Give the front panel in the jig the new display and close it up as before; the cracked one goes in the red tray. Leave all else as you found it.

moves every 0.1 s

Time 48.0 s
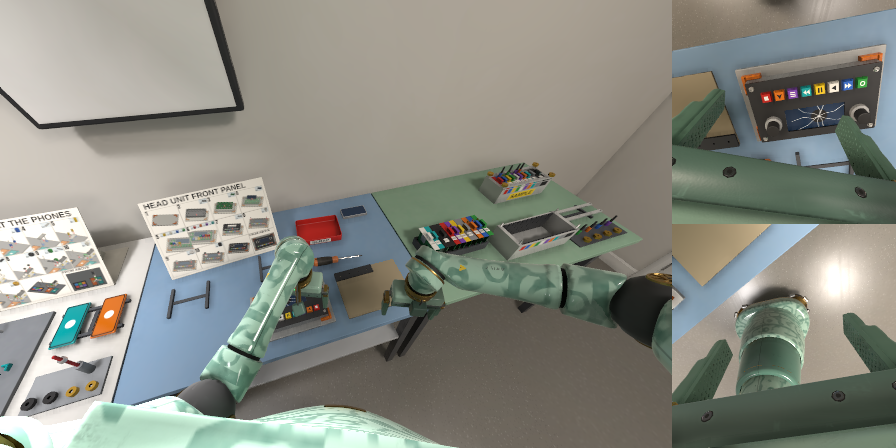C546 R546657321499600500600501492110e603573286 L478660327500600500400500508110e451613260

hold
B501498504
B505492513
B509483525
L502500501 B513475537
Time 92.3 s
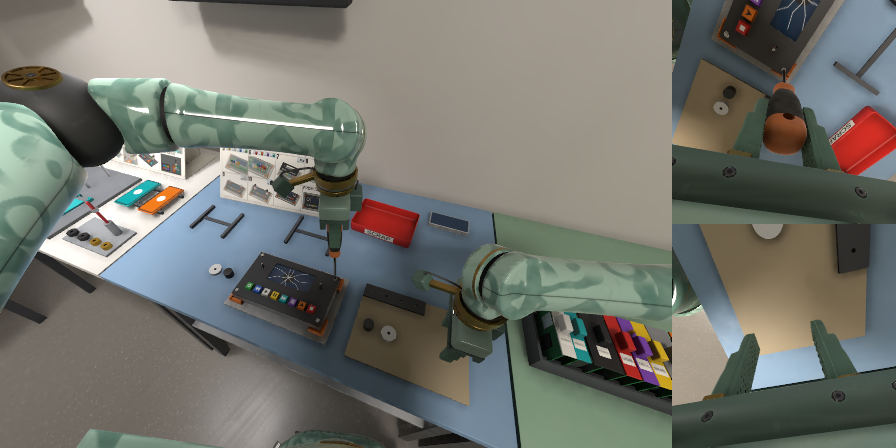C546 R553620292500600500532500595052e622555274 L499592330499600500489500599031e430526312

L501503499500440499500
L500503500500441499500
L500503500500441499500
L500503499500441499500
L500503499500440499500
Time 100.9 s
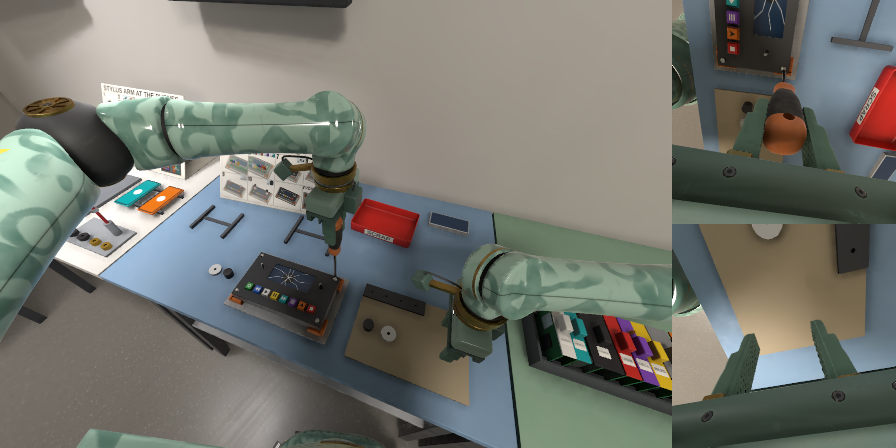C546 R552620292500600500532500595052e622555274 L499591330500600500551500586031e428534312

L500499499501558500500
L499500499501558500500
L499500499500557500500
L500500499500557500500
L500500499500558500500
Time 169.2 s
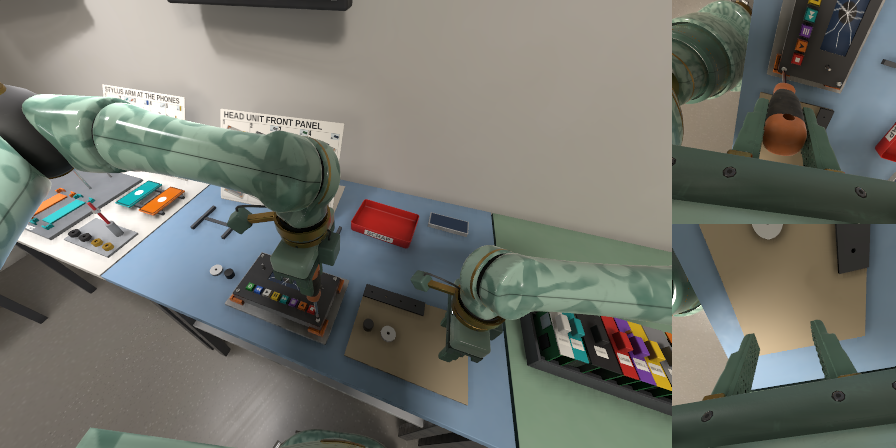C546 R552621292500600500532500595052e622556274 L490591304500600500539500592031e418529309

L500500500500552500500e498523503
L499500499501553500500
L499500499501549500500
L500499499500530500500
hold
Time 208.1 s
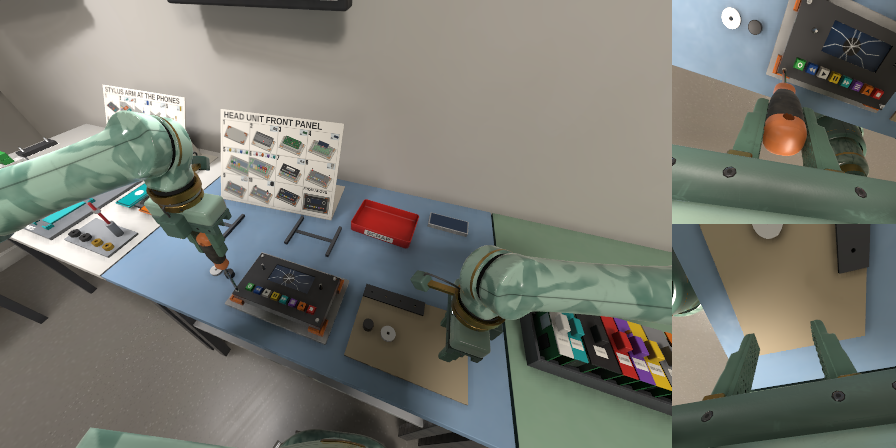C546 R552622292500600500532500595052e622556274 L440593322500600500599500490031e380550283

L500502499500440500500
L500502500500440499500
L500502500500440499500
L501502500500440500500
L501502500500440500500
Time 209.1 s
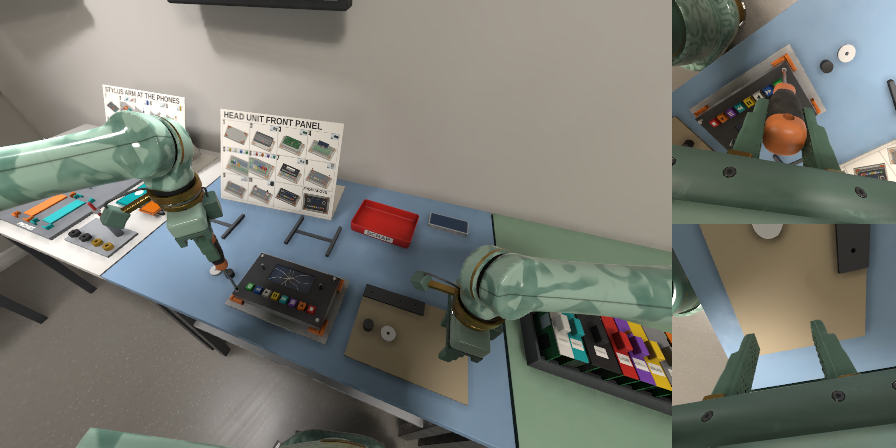C546 R552622292500600500532500595052e622556274 L440593322500600500446500584031e379540283

L500502500500441499500
L500502500500440499500
L500502500500440499500
L500502500500441500500
L500502500500440500500
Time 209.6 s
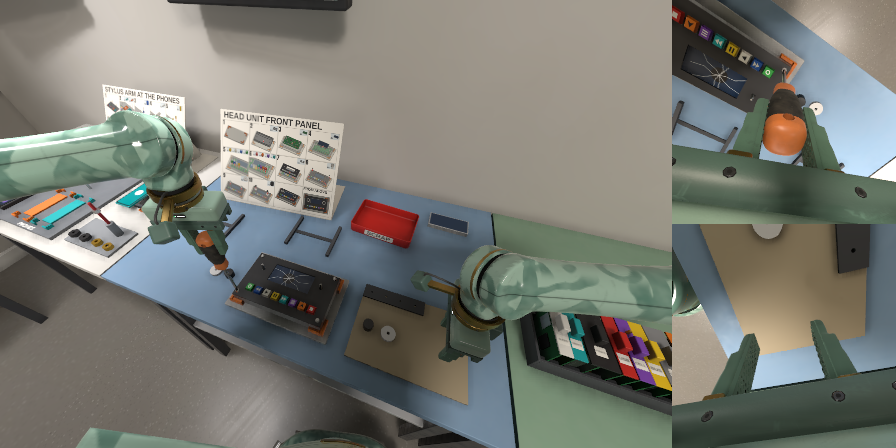C546 R552621292500600500532500595052e622556274 L440593322499600500401499488031e379536283

L500502499500441499500
L500502499500444499500
L500502499500465499500
hold
hold
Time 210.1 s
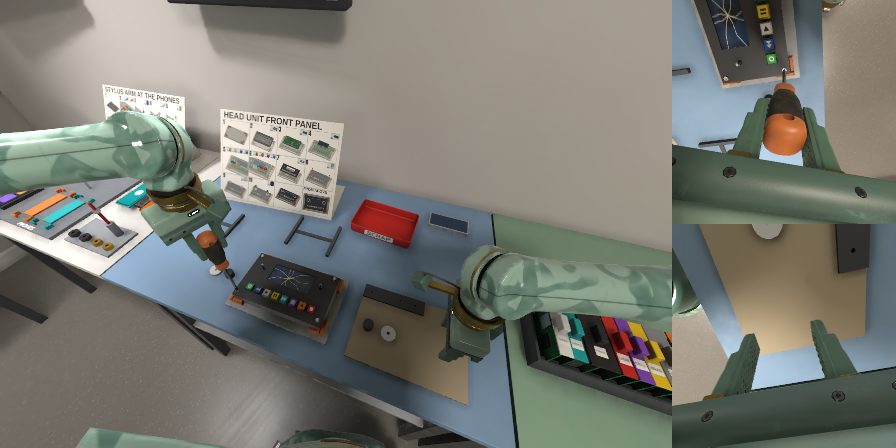C546 R552621292500600500532500595052e622556274 L440593322499600500435500424031e379533283

hold
L500498500500503499500
L500494500500510500500
L500494500500529500500
L500497500500548500500
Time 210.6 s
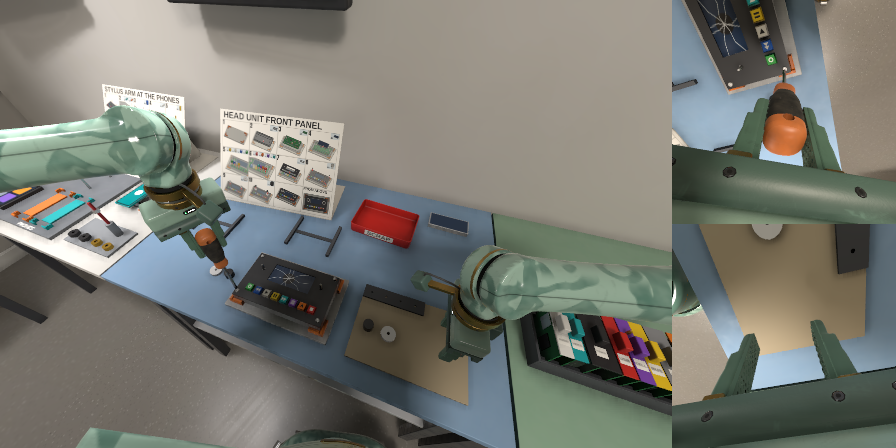C546 R552621292500600500532500595052e622556274 L440592322500600500420500440031e379533282

L500499500500556500500
L500499500500557500500
L500500499500557500500
L500500499500557500500
L500499500501558501500
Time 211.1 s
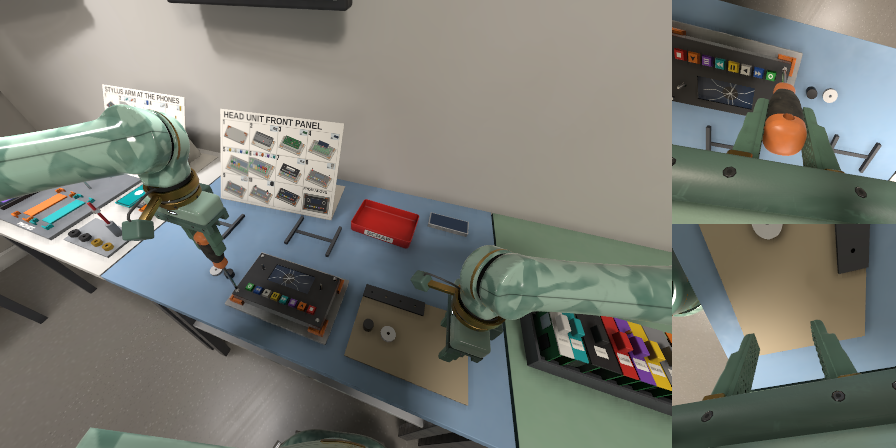C546 R553621292500600500532500595052e622556274 L440592322500600500410500543031e379538282

L500499500501558501500
L500500500500558500500
L500500499500557500500
L500499499500558500500
L500499499500558500500
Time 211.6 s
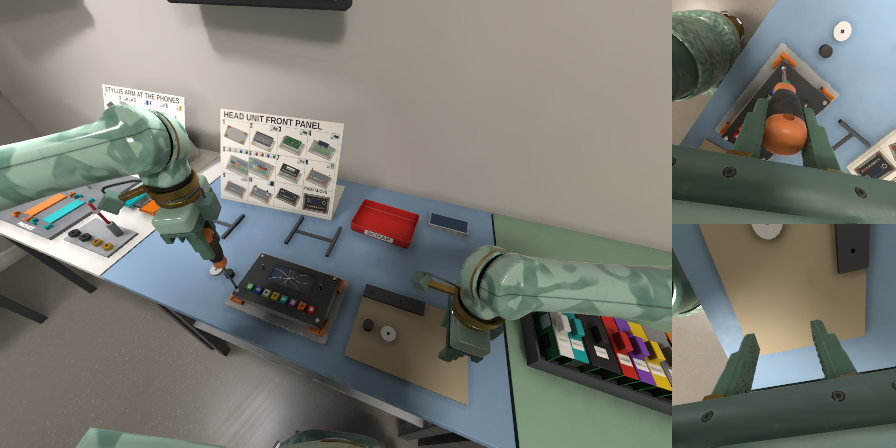C546 R553621292500600500532500595052e622556274 L440591322500600500497500600031e379542283

L500500499500558500500
L500500500501557500500
L500499500501558500500
L500499499501557500500
L500499499500557500500
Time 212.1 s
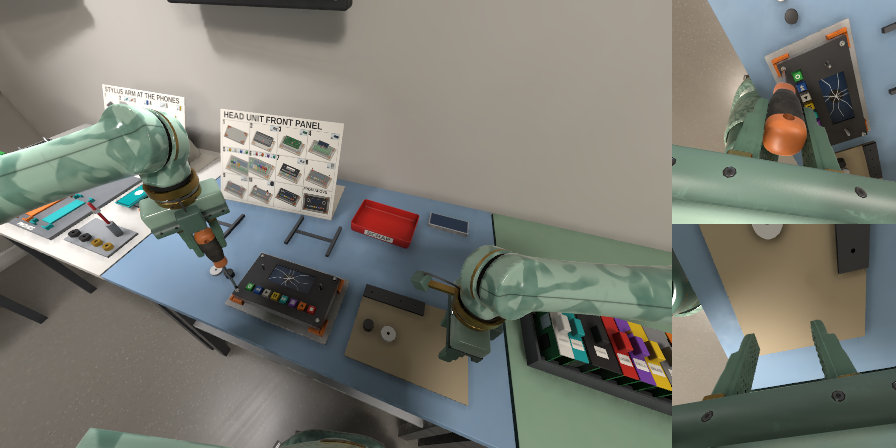C546 R553621292500600500532500595052e622556274 L440591322500600500588500547031e379547283

L500500499500558501500
L500500499500558500500
L500500499500558500500
L499499500500558500500
L499500500500553500500
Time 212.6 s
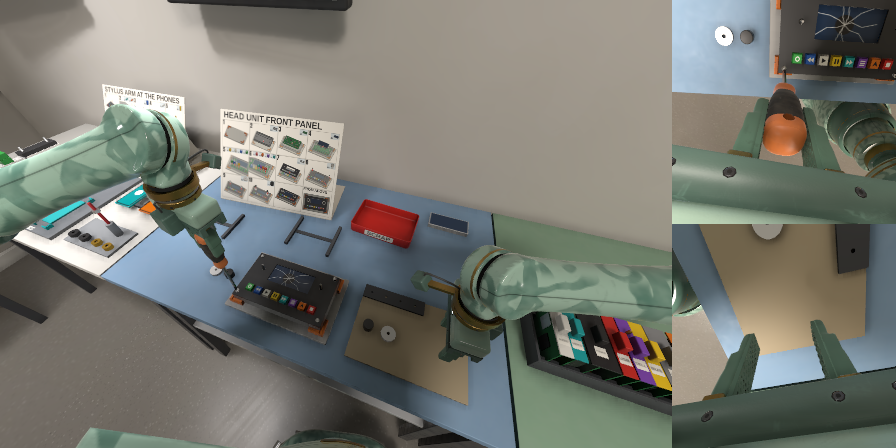C546 R553621292500600500532500595052e622556274 L440591321500600500582500443031e381552283

L500504500500533500500
L501506499500507500500
L500505499501477500500
L500503499500453500500
L500502500499443500500
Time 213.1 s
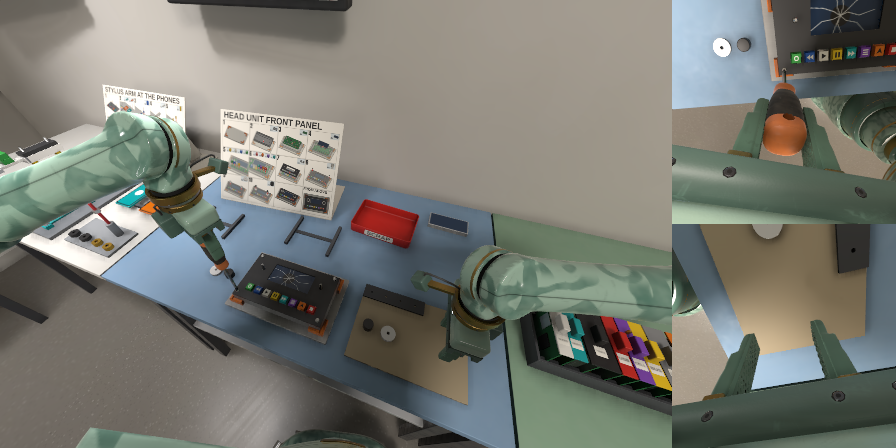C546 R552621292500600500532500595052e622556274 L440593322500600501586500448031e380553283

L500502500499441500500
L500502499500440500500
L500502499500441500500
L500502500500440499500
L500502500499440499500
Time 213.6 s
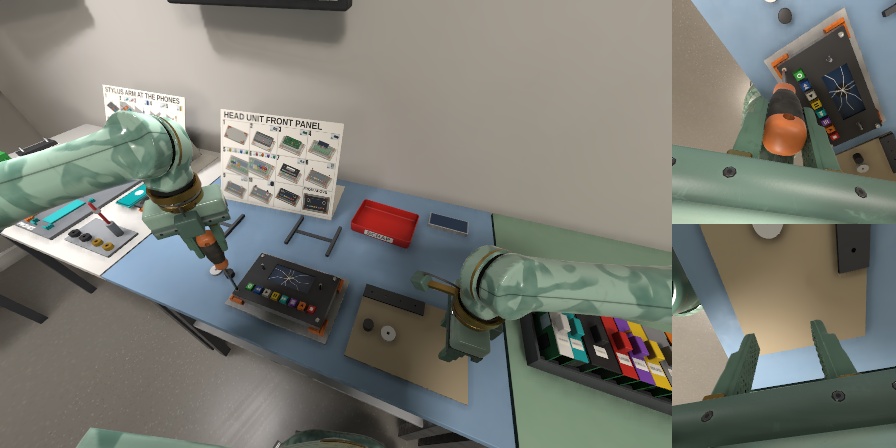C546 R552622292500600500532500595052e622556274 L440593322500600500584500554031e379547283

L501502500500440499500
L501502500500441500500
L500502500500440499500
L500502500500440499500
L500502500500441499500
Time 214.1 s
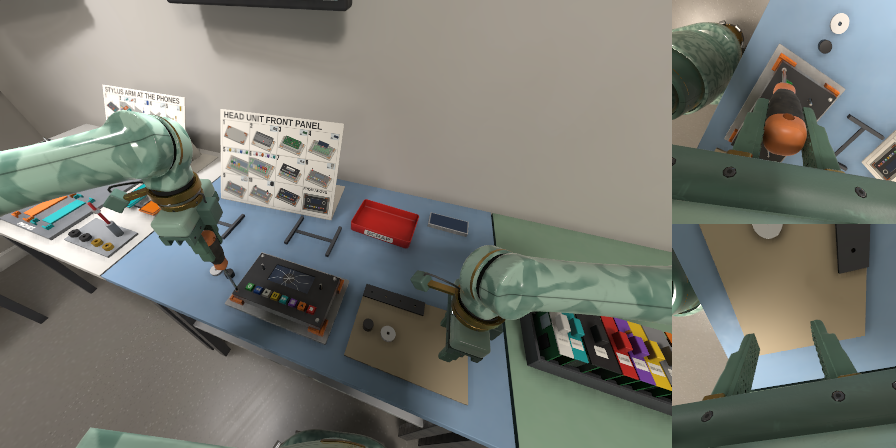C546 R552621292500600500532500595052e622556274 L440593322500600500488500599031e379542283

L500502500500441499500
L500502500500440499500
L500502500500441499500
L500502500500440499500
L500502500500440500500
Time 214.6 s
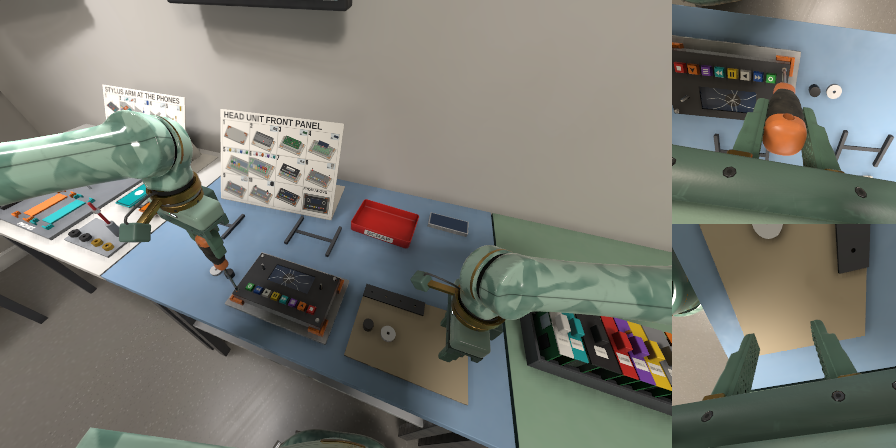C546 R552621292500600500532500595052e622556274 L440593322500600500405500532031e379538283

L500502500500441500500
L500502500500441499500
L499502499500441499500
L500502499500445499500
L500502499500465500500
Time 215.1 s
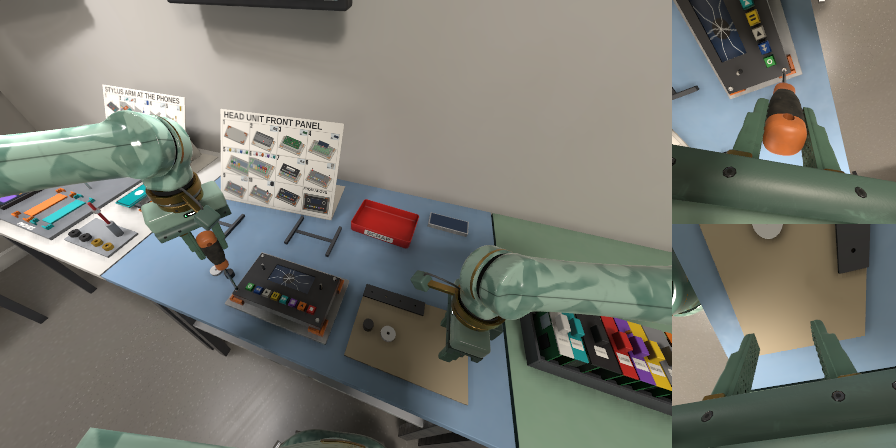C546 R553621292500600500532500595052e622556274 L440593322500600500428500431031e379534283

L500502500500487500500
hold
hold
L500498500500504499500
L500494500500511499500
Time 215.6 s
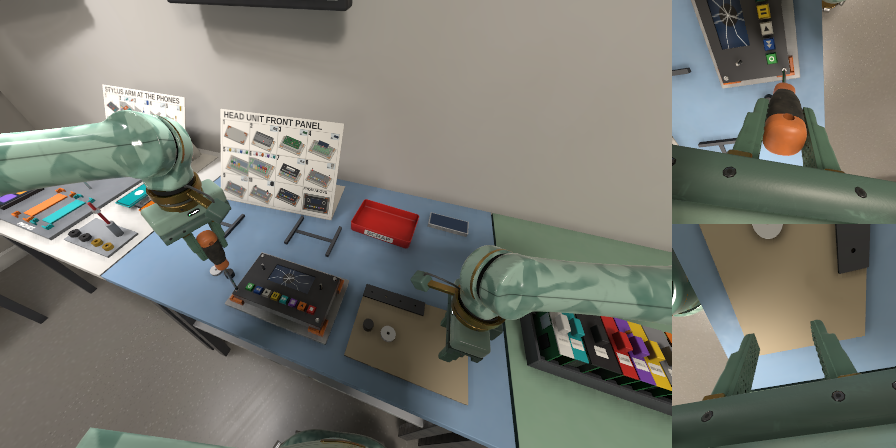C546 R553621292500600500532500595052e622556274 L440593322500600500434500425031e379533283

L500494500500529500500
L500497499500548500500
L500499499500556500500
L500499500500557500500
L500500500500557501500
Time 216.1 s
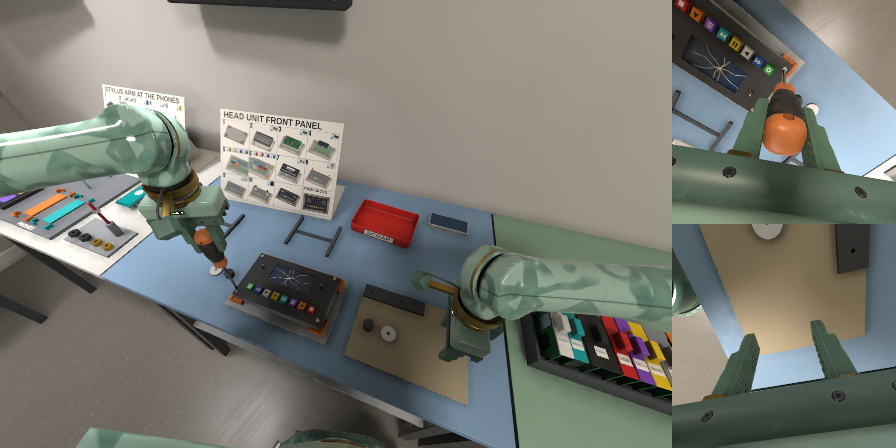C546 R553621292500600500532500595052e622556274 L440591322500600500400500501031e379536282

L500500500500557501500
L500499500500557500500
L500499500500557500500
L500500499501557500500
L500500499501558500500
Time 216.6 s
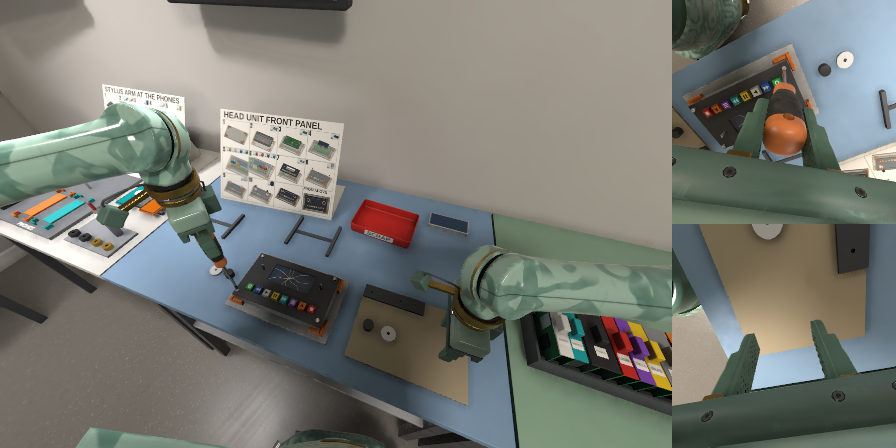C546 R553621292500600500532500595052e622556274 L440591322500600500455500589031e379540283

L500499499500558500500
L500499499500558501500
L500500500500558501500
L500500499500558500500
L500500499500557500500
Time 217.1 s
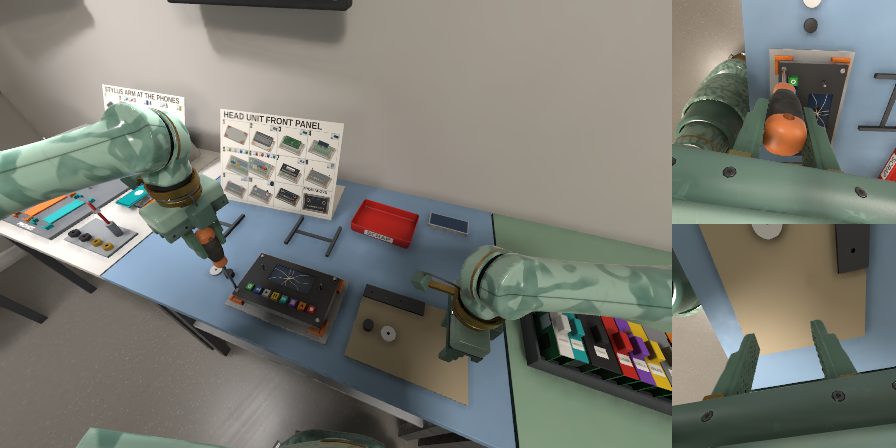C546 R553621292500600500532500595052e622556274 L440591322500600500559500580031e380545283

L500500499501557500500
L500499499500557500500
L500499499500558500500e503514501
L500499500500557500500
L500500500500557500500
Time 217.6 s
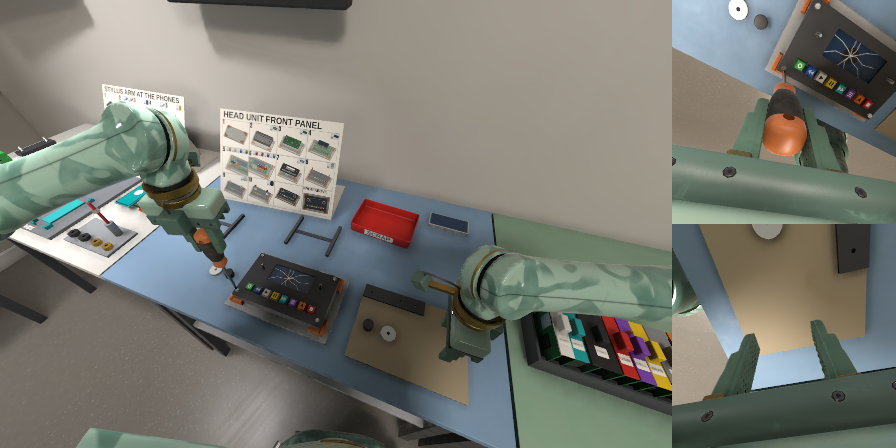C546 R552621292500600500532500595052e622555274 L440591321500600500599500483031e381551283

L499500500500558500500
L499500499500554500500
L500503499500532500500
L500506500500511500500
L500505500
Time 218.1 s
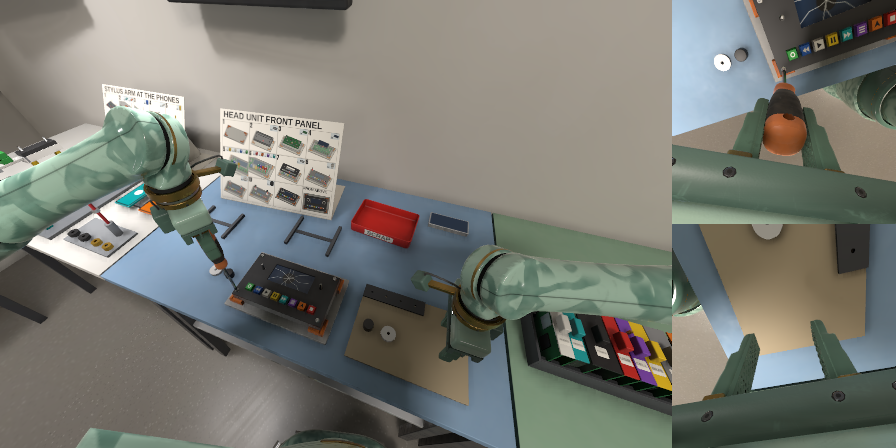C546 R553621292500600500532500595052e622555274 L440592321500600500562500421031e382556283

L500502499500500500500
hold
hold
L500502499499476500500
L500503499500452500500
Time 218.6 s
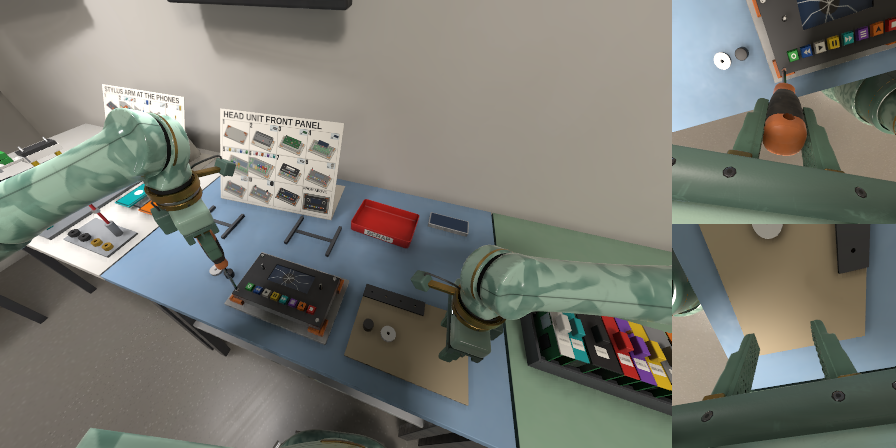C546 R552621292500600500532500595052e622555274 L440593321500600500572500431031e381556283

L500503499500445500500
L500502500499444500500
L500502500499443500500
L500502500500443500500e499494500
L500502499500443500500
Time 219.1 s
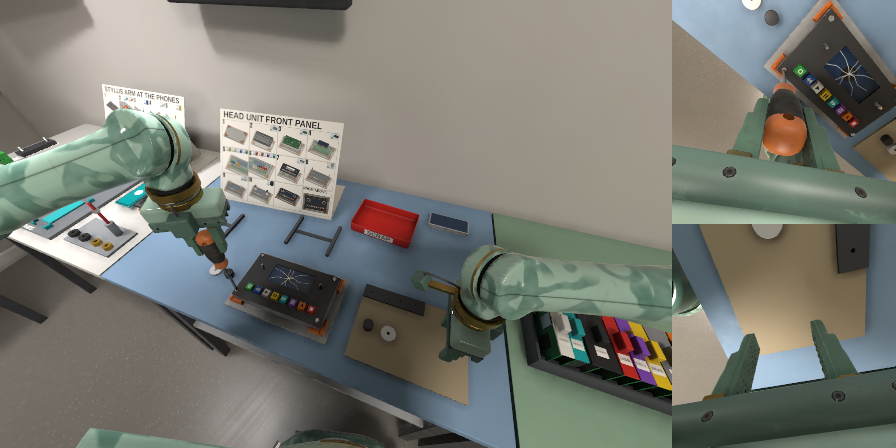C546 R552621292500600500532500595052e622555274 L440593322500600500596500529031e380550283

L500502500500444499500
L501502500500444499500
L501502500500444500500
L501502500500444499500
L500502500500443499500
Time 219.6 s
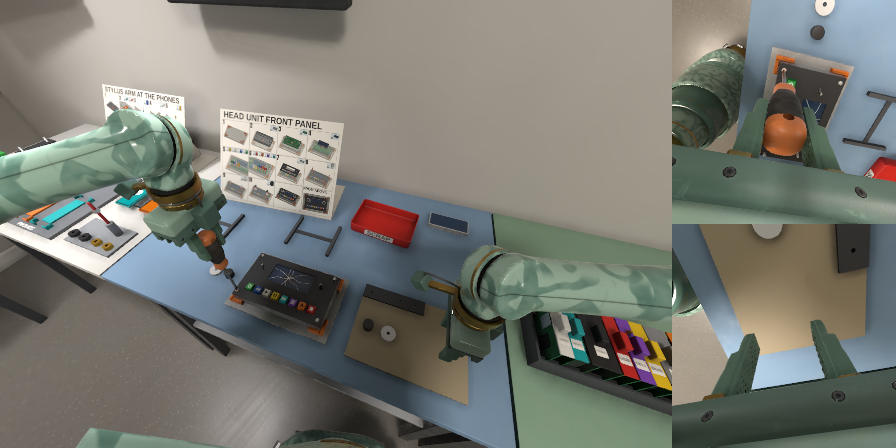C546 R552621292500600500532500595052e621556274 L440593322499600500522500597031e379545283

L500502500500443499500
L500502500500444499500
L500502500500444499500
L500502500500444499500
L500502500500444499500
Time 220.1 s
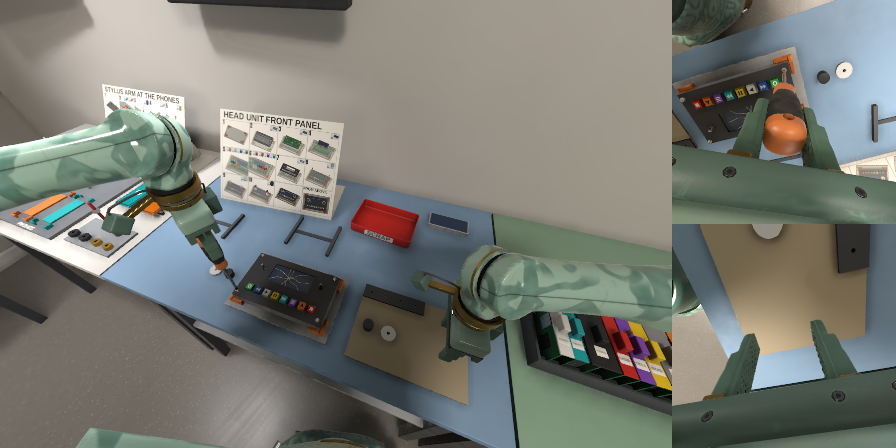C546 R552621292500600500532500595052e622556274 L440593322500600500426500567031e379540283

L500502500500443500500
L500502500500443500500
L500502500500444499500
L500502499500444499500
L500502499500443500500
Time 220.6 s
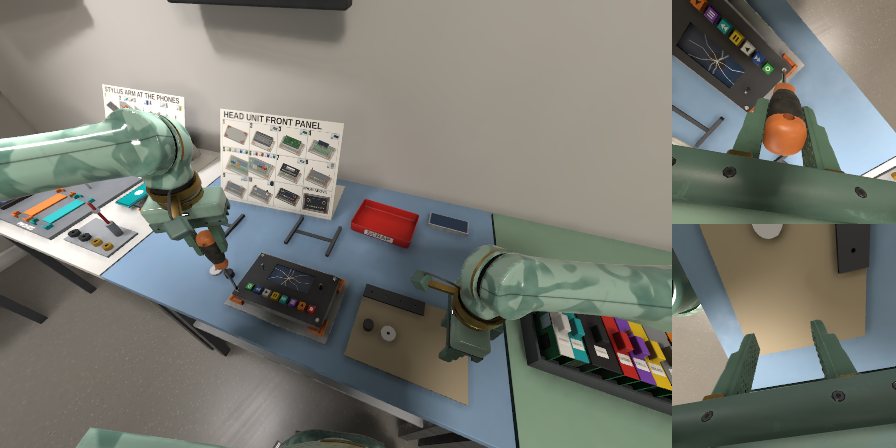C546 R552621292500600500532500595052e622556274 L440593322500600500405500468031e379536283

L500502499500443500500
L500502499500448499500
L499502499500467499500
L499502500500488500500
L500502500
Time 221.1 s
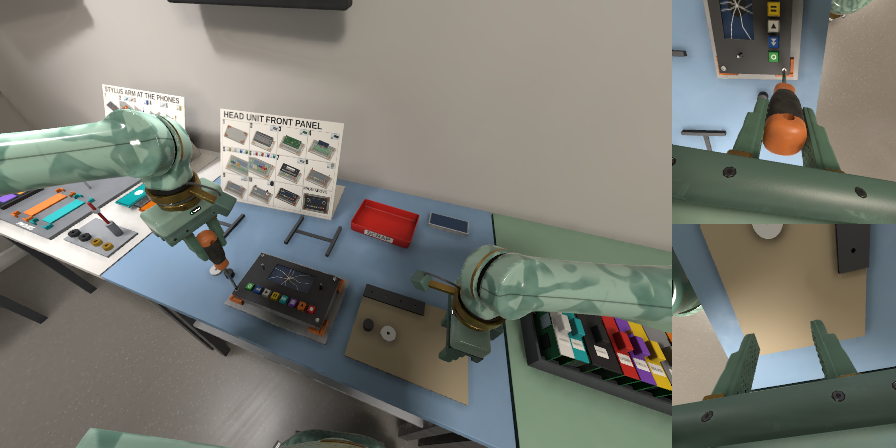C546 R553621292500600500532500595052e622556274 L440593322500600500449500414031e379533283

hold
L500501499500500500500
L499494499500503499500
L500485500500510499500
L501481502500528500500
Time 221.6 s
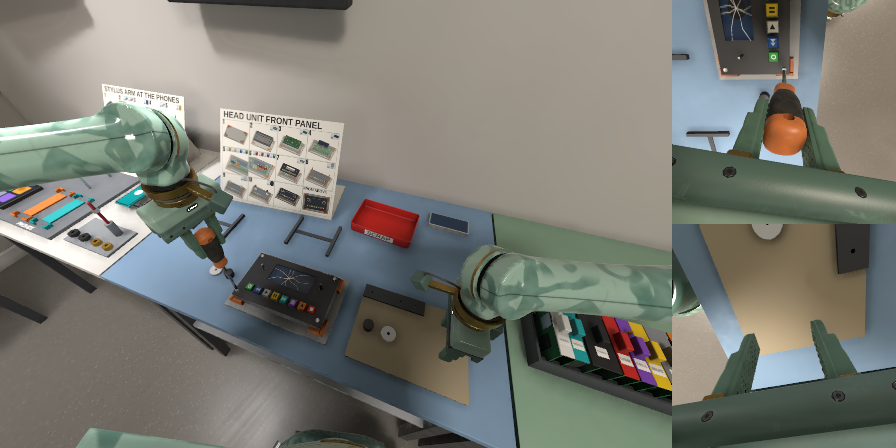C546 R553621292500600500532500595052e622555274 L440590321500600500443500417031e379532282

L502483505500546501500
L502491507500554501500
L503497508500556500500
L503500509500556500500
L503500509501555500500
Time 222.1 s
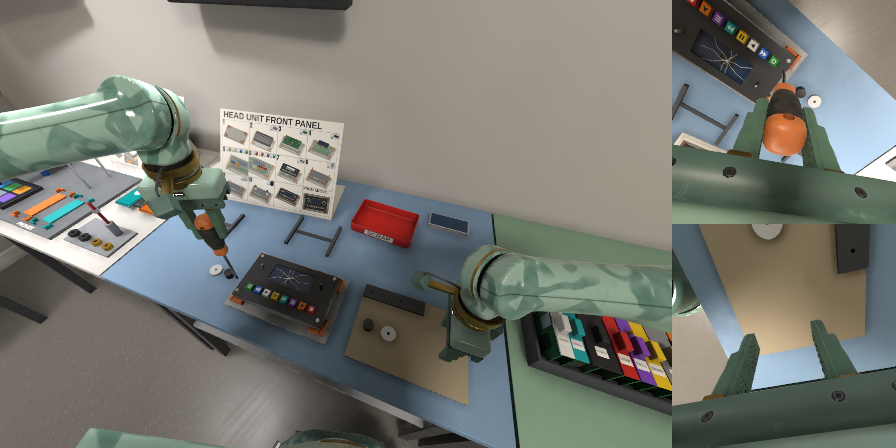C546 R553621292500600500532500595052e622555274 L442585325500600500400500502031e381535285

L504500510501555500500
L504500510500555500500
L504500511500555500500
L504499511501555500500
L504499511501555500500e510515509
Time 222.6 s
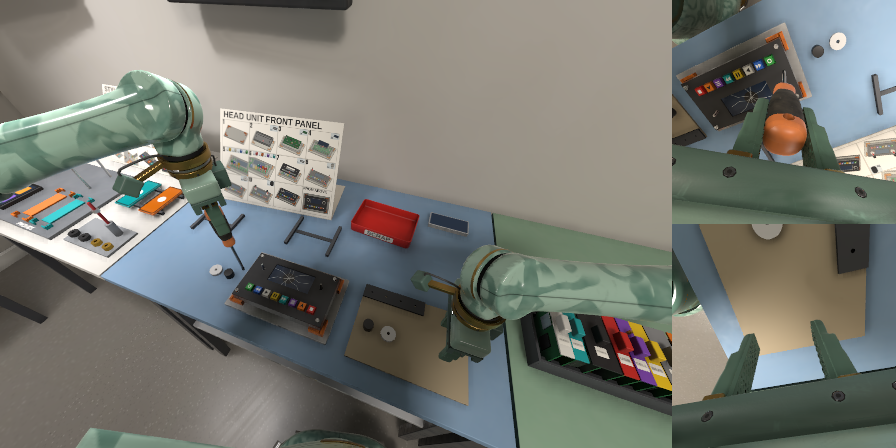C546 R553621292500600500532500595052e622555274 L444585331500600500452501588031e385540289

L505500511501556500500
L505500512501555500500
L504500512501556501500
L504500511501556501500
L504499511500555500500
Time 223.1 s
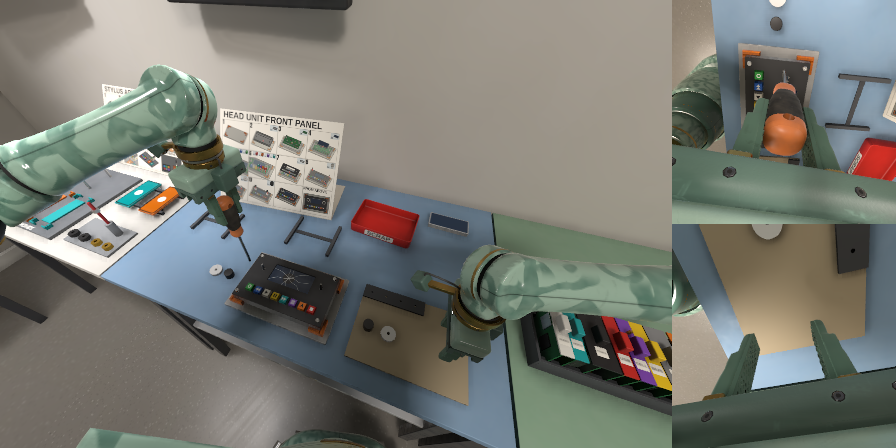C546 R553621292500600500532500595052e622555274 L446586338500600500554500584031e391548294

L504499510500555500500e513518507
L504500510501556500500e512514506
L504500510501555500500e508505505
L503499509501555500500e507500505
L503500508500555500500e506500504
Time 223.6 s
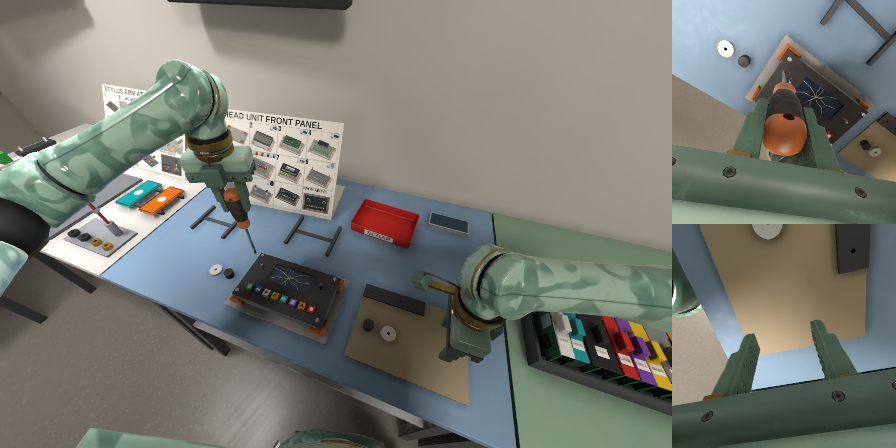C546 R552621292500600500532500595052e622555274 L448586344500600500600500495031e396553298

L503500508500556500500e507503504
L502506507500556500500e506508502
L501512505500555500500e505512500
L501513503500556500500e504515498
L500511501501552500500e505517498
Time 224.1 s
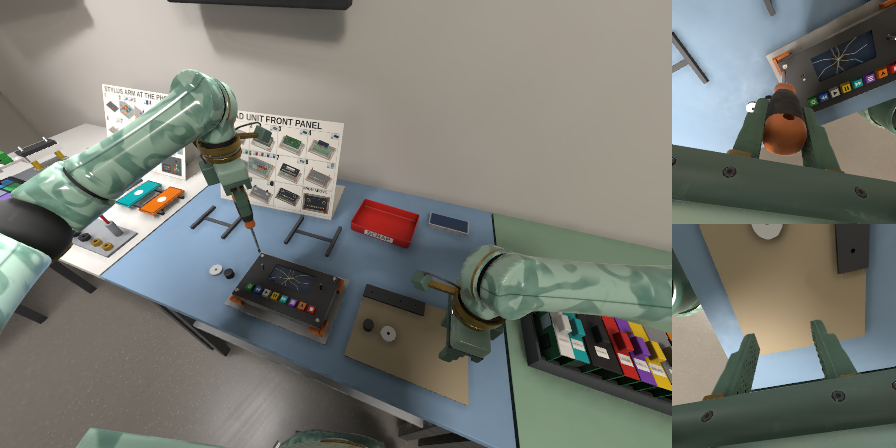C546 R553621292500600500532500595052e622555274 L449590347500600499544500410031e400558299

L500506500500532500500
hold
L500499499500501500500
hold
hold
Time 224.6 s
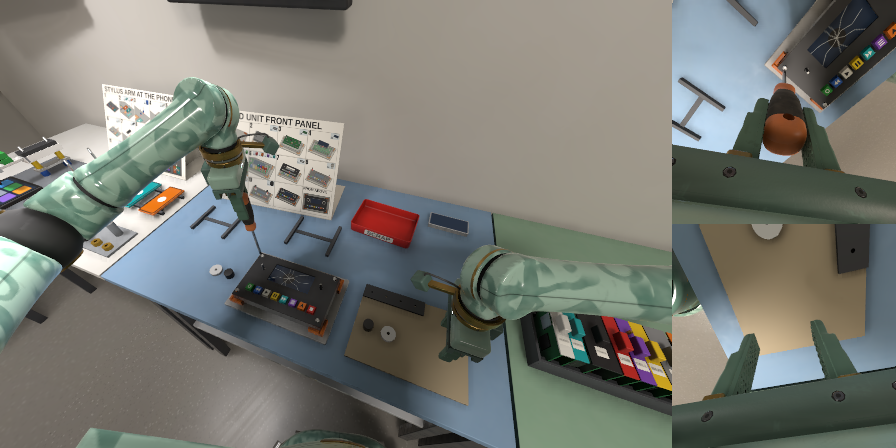C546 R553621292500600500532500595052e622556274 L449592348500600500517500401031e401561299

hold
L501501499
L502502499500501500500
L502504500
L501505500500496500500
L500504499500475500500
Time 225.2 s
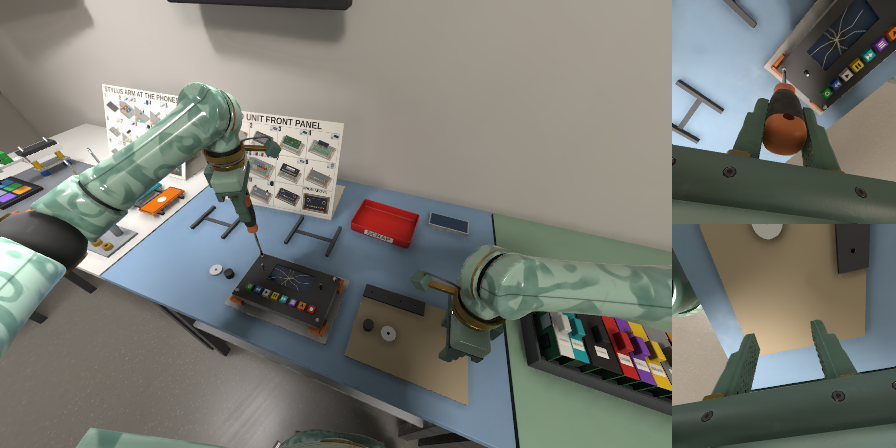C546 R552621292500600500532500595052e622556274 L450593348500600500519500402031e401562299

L500504499500453500500
L500504500500443500500
L500504500500441499500
L501504500500441499500
L501504499500441500500e497493500
